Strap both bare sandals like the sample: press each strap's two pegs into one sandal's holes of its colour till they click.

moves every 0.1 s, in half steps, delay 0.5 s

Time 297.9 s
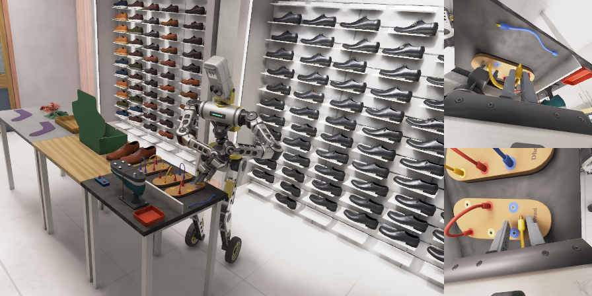C521 R480729688453588502558529576032e452669734 L497706663455589500461480410011e589666688

R507502499511492474500
R506502501506494485500
R502500501
hold
hold
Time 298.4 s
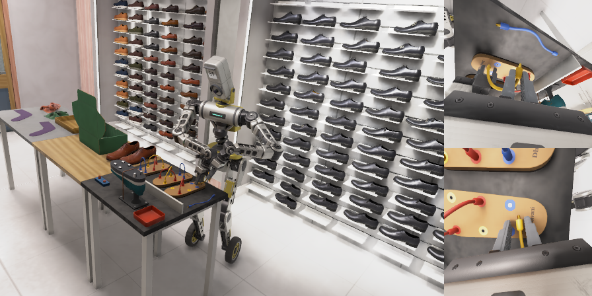C521 R482729689476597509555506583025e445670735 L497706663455589500461480410011e590666688

hold
R500494500497496494500e483494502
R502488501494492486500
hold
hold
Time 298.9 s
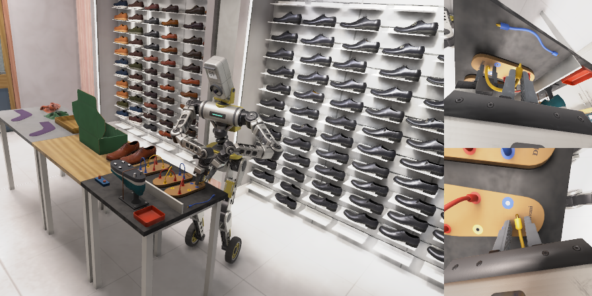C521 R483729689482598511553500585025e444671736 L497706663455589500461480410011e589666688

hold
hold
R500500500
hold
R502502501503500506500
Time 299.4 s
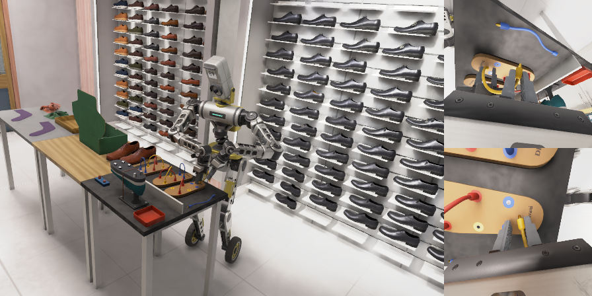C521 R483728689488599508550499587025e440670737 L497706663455589500461480410011e589666688

R502502501510500516500
R506504501512500524500
R506504501510500521500
hold
hold
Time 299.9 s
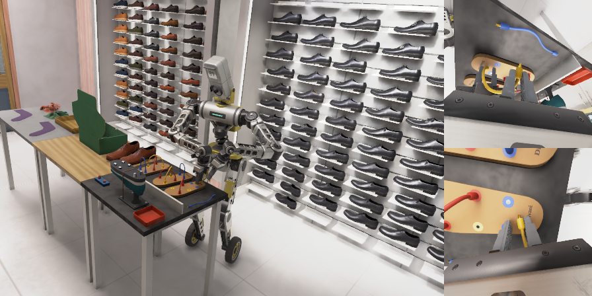C521 R483728689486599509550499587025e441670736 L497706663455589500461480410011e589666688

hold
hold
R487484507502500501508 L503480495
R473468513500502500500 L504458488497498496500
R464456513495506497500e443476502 L509436471493492492500
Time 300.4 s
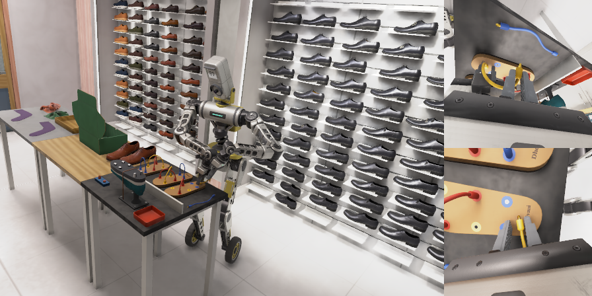C521 R484728689474595515550500587025e449668734 L497706663455589500461480410011e589666688

R467456508490510493500e437468503 L514430455486486488500
R477466488485516490500 L524450436483480485500
R489478469480520487500 L528482424482478482500
R494486456476522485500 L526522428482480482500
R492488451474524484500 L521550443484482483500
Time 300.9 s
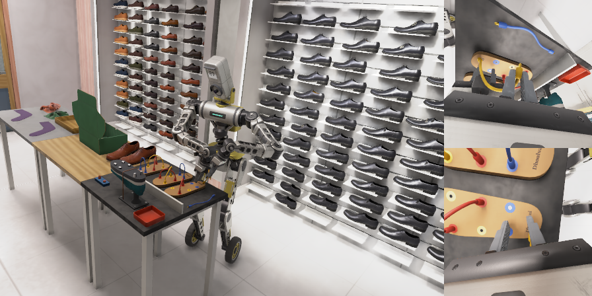C521 R479723691475596514552501586033e442666734 L498699660457590497462479410011e588663686

R491492448474524484500 L515558463489486487500
R490494445474522484500 L509552478493492492500
R491496444476522485500 L506538488496496495500
R491496444476524485500 L503528495497496496500
R493498449474524484500 L499516497
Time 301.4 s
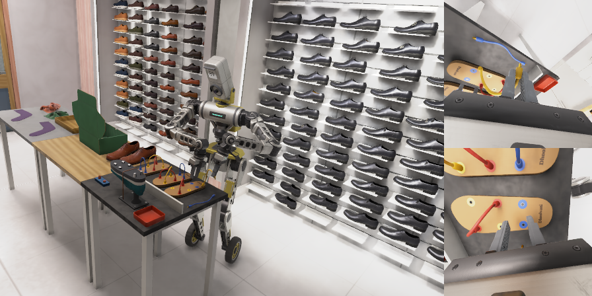C521 R475716683487599499567509574033e433663736 L504697643474594476474470408011e584660683

R492498455474524484500 L499510497498498499500
R493498465478520486500 L500506500
R496498473481516488500
R499500481486512493500
R498502490489508494500
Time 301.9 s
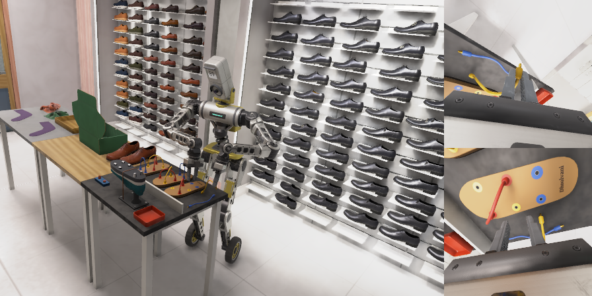C521 R473715668499598478582513555033e430665738 L506707640480594471478467408011e583663684

R500500496495504497500
hold
R501498498500500500500
R500500500
R504500502501500498496
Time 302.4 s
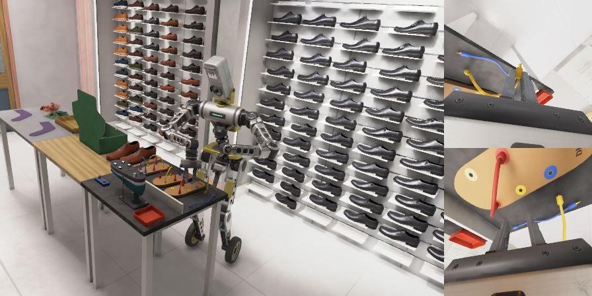C521 R472715662504593463590513541033e428669741 L506707640480594471478467408011e583663684

R520502508508500497500
R539504516517502498500
R551512520522502498500
R548520520520502497500
R529516513513502498500
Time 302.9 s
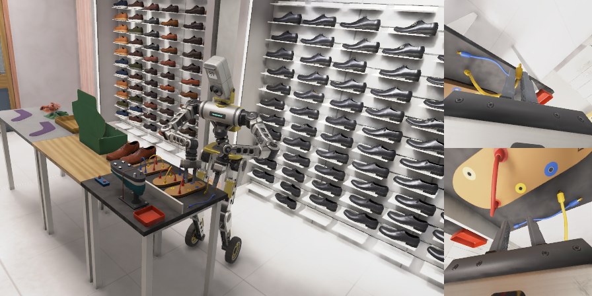C521 R472715662504593462591512540029e428669741 L506707640480594471478467408011e583663684

R511506506
hold
hold
hold
hold
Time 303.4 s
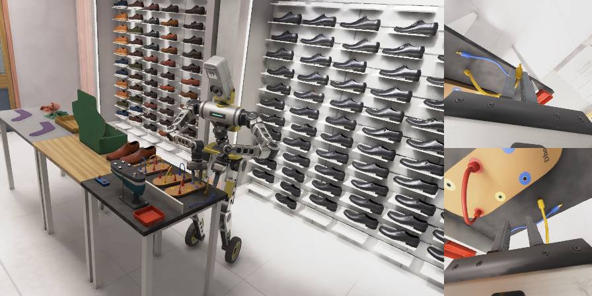C521 R482718666506597477592504540029e437669737 L506707640480594471478467408011e583663684

R498500499
hold
R498500499
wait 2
R525510508500500500504
R550520517
R559536517500498500500
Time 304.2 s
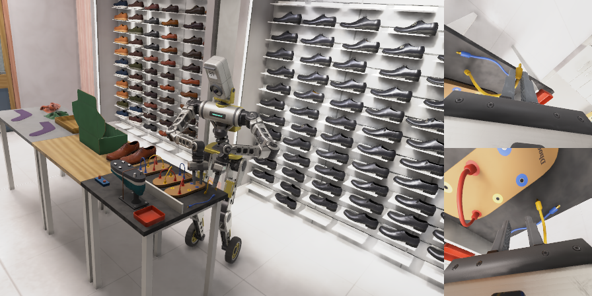C521 R482718666506597477592503540029e437669737 L506707640480594471478467408011e583663684

R549546510
R530548502
R517540498
R509530496
R505522496
R502512496
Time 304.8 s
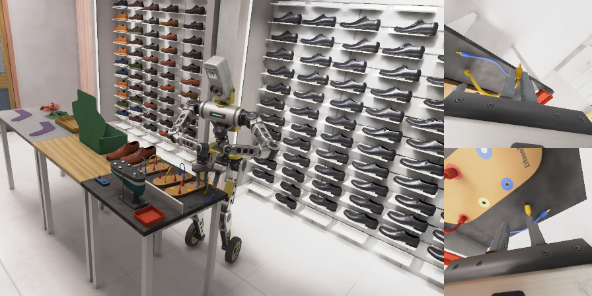C521 R492724669506597477591503540033e443673737 L506707640480594471478467408011e583663684

hold
hold
R500500500500500500467
hold
hold
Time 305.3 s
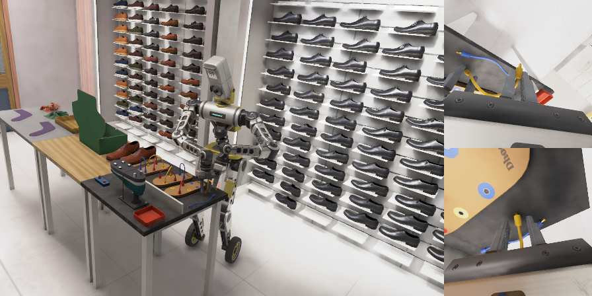C521 R495733668507597477591503540033e447675737 L506707640480594471478467408011e583663684

hold
hold
hold
R501500503 L502500501
R502500505 L503500504 B503500500
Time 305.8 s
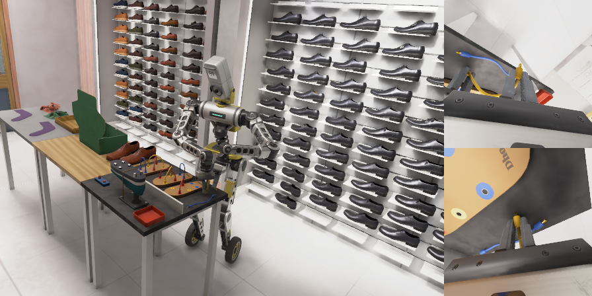C521 R495733668507597477591503540011e447675737 L506707640480594471478467408011e583663684

R503500511 L504500509 B506500500
R507500513 L507500513 B508500500
R509502518 L510500519 B510500500
R511500522 L513498523 B512500500
R512500524 L512500524 B514500500
R514500525 L512502524 B515500500
R513500527 L513500527 B515500500
R514500525 L513500527 B515500500
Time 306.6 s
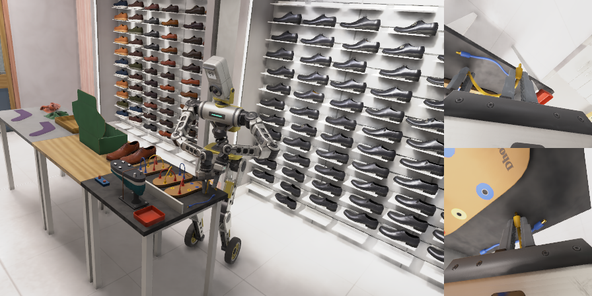C521 R495733668507597477591503540011e444676735 L506707640480593471478467408011e584663682

R514500525 L514500525 B515500500
R512500524 L513500523 B514500500
R511500522 L512500520 B512500500
R509500518 L509500518 B510500500
R508500515 L506500514 B508500500
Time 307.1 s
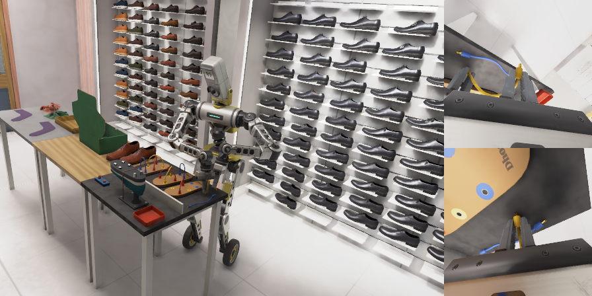C521 R495733668507597477591503540011e439679730 L506707640480593471478467408011e586663677

R504500509 L504500509 B505500500
R503500504
L501498503
hold
hold
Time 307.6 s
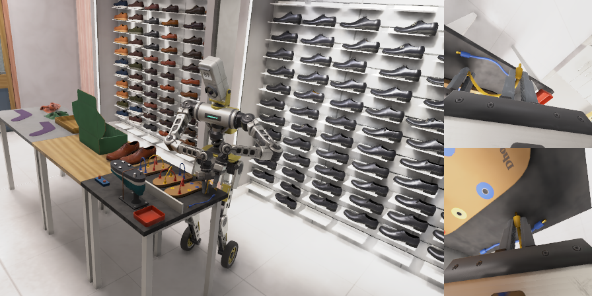C521 R495733668506597477591503540011e436681726 L506707639480594471478467408011e586662673

R496474500499494497500 L496492503502496505500
R488446501497488494500 L492482507503490508500
R477420501493482492500 L484474514502486513500
R471410503494476490500 L476472519505484516500
R462406503493472487500 L471472525505480521500
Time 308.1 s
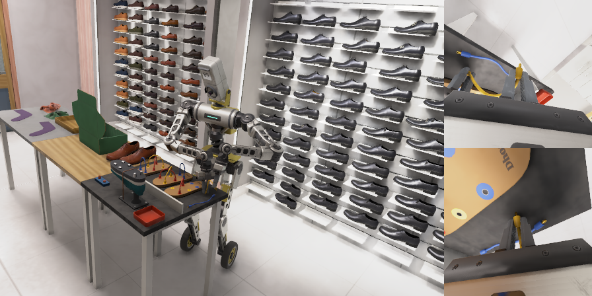C521 R495733668506597477591503540011e436681726 L506707640480594471478467408011e587662673

R453410503491470486500 L465474529507478522500
R444422503491468486500 L458480532506478523500
R442438504491468486500 L454486537506476523500
R439454504490468484500 L453494539506476523500
R435468504490468484500 L450500539506476523500
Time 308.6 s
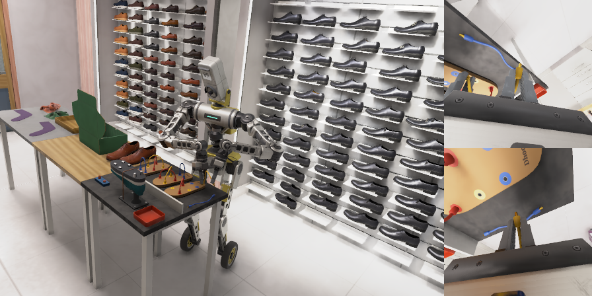C521 R489713669519595474583499556011e423675727 L501701644472591471495468405011e587662673

R432488505491468486500 L449510541506478523500
R435502504491468486500 L451518542506478523500
R436520505489468486500 L452528540506476523500
R437532503489468486500 L453538539507476522500
R442550504491468486500 L456548536507476522500
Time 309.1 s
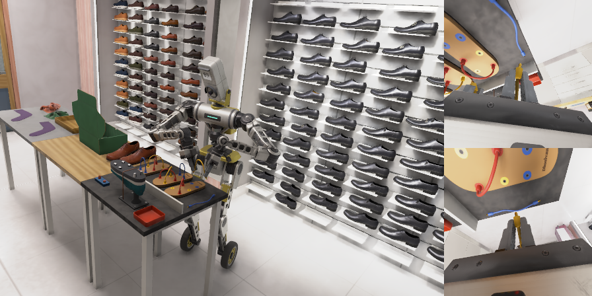C521 R473697670539588475562495578011e407671736 L489698653460586468522475406011e581668673

R446562504491468486500 L461556532504476522500
R455574504489468486500 L467566528504478522500
R462580503491470486500 L472568524505480521500
R474572502492476489500 L480558517505484516500e498538535
R483554502494484495500 L488544510502488513500e499524524
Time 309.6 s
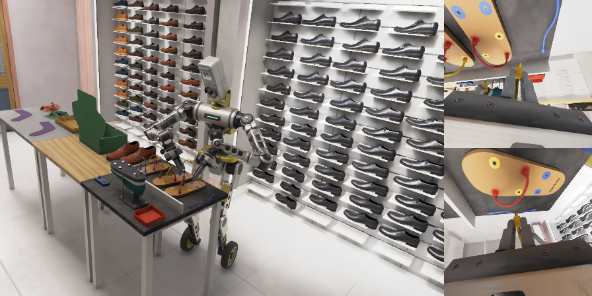C521 R456703671557580482536495593011e400675747 L476706664450578463546487412011e574680677

R495530502496492498500 L495526504
hold
R500500500 L500500500500500500500
hold
hold
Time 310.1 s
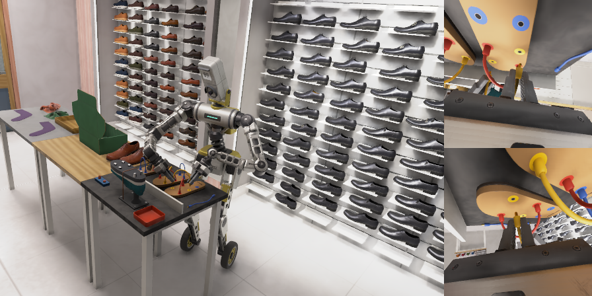C521 R447721672569572491514499599011e403681749 L470722669445571457561499421011e572692686

hold
R500508500502500496500 L500506500504500502500
R499516497503498495500 L501512498505500503500
R501518498 L501516498
R501512498 L500514500
R500512500 L501512503
R500512500 L502512501
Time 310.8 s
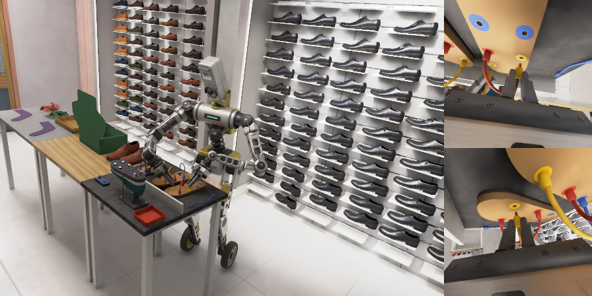C521 R447723672569572491513500599011e404682748 L470723669444571457561500421011e572693687

R500512500 L502512501
R497514501 L502514501
R497514501 L502514501
hold
hold
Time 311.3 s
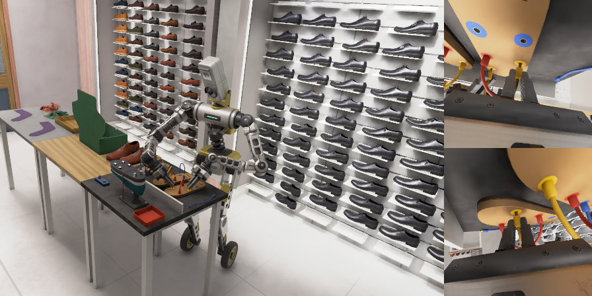C521 R447726672571570493512498599011e406683747 L470726669443571458561503421011e573693688

hold
R496518500 L504518502
R496526500503502504500 L504526502
R496532500 L504532502505500496500
R494538499 L505538503
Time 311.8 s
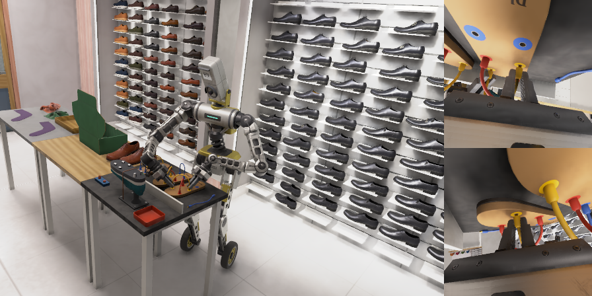C521 R447727672571570493511499599011e406683747 L470727669442570457561502421011e573694689

R493540501 L505542503
R493544501 L505542503
L505544503
R493544501
L507544504
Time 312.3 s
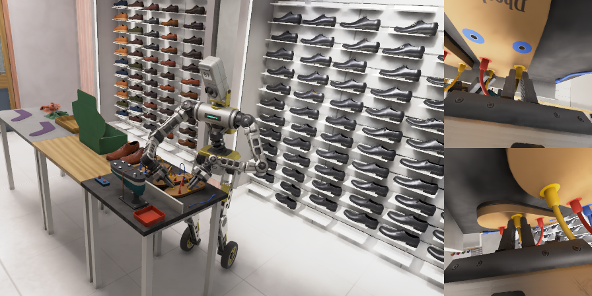C521 R447729672572569493512498599011e407683747 L470728669442569457561502421011e574694689

R493542501504502509500
R493538501 L505540503
R496520500e494496503 L504522502
R498504499503502506515 L502504501508498493515
R498500499 L502500501
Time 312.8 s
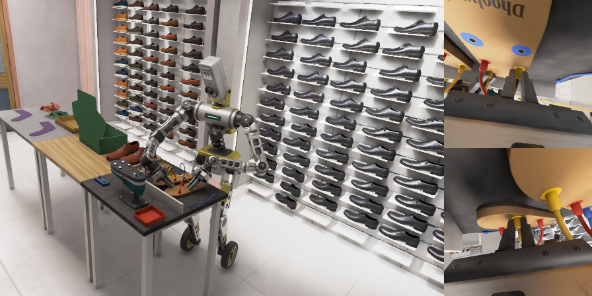C521 R447729672573568492511499599011e407684747 L470728669441567456561502421011e574695690

L500498500
hold
R500498500
L500500500
R496494500 L504494502
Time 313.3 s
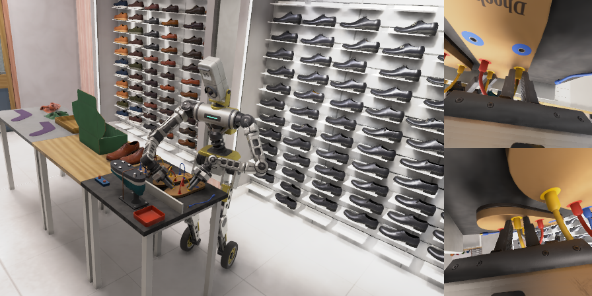C521 R447729672571570493512498599026e406683747 L470729669443570457562503422026e573695689

R486476502 L511476508
R476456503 L520458513
R470448505 L525450517
R471452503 L523452516e515480488
R481470501 L514470512e508486489
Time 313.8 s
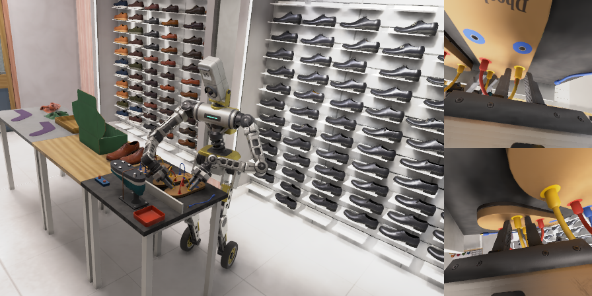C521 R447729672570571493512498599026e406683747 L470728670443571458562503422026e573694689

Le503494495
hold
hold
hold
hold
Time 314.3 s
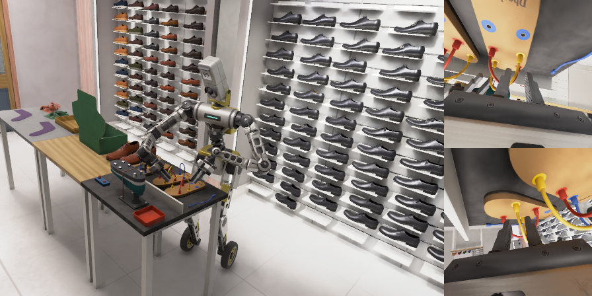C521 R441717672570571493512498599026e401678749 L475717673443571458562503422026e577690687

L500500500
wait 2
R500502500 L500480496493512492503
L502458492487522486500
L504446488481528484500
L505448487481528484500
L506450485482528482500
L506452485481530481500
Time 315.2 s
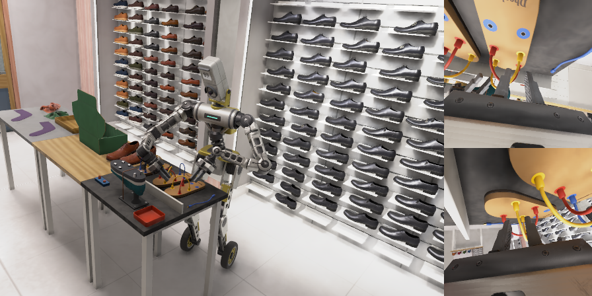C521 R441717672570571493512498599026e401678749 L475716673443571458561502421026e577689685

L506456485480530483500
L505458482481530484500
L506462480482528482500
L507464479481528481500
L507468479480528483500
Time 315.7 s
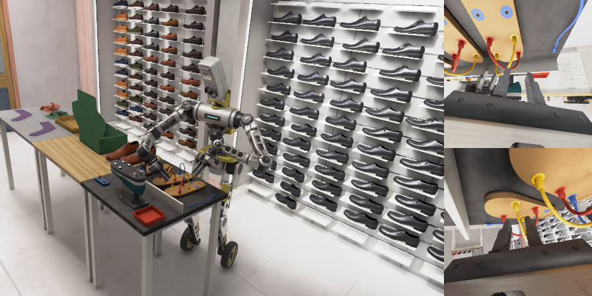C521 R441718672570571493512498599026e401678748 L476703670444573461538480410029e576679676

L507470479481530484500
L507474479482530482500
L508476477482528482500
L509480478481528484500
L509484478480530483500
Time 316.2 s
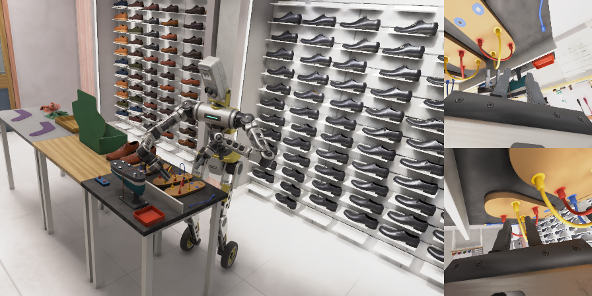C521 R441718672570571493512498599026e401678749 L478692665446575462508460409029e576668671

L508488475480530483500
L507490474480530483500
L508492475482528482500
L508494475482528482500
L508498475480530483500
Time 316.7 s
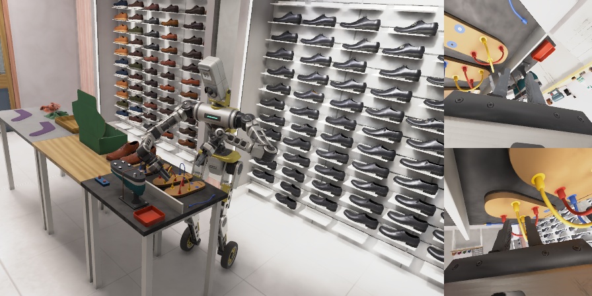C521 R441718672570571493512498599026e401678748 L480686659448577464477446419029e578661668

L508502475480530483500
L509506473481528484500
L508508475482528482500
L508512475481530481500
L508514475480530483500
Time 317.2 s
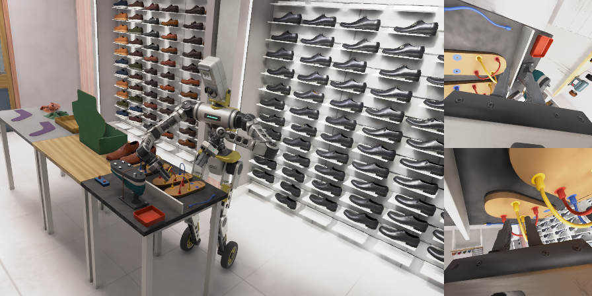C521 R441718672570571493512498599026e401678749 L482683653451579464448440439029e579656668

L510518476481528484500
L509520478481528484500
L508524477481530481500
L508528477481530481500
L508530477480530483500
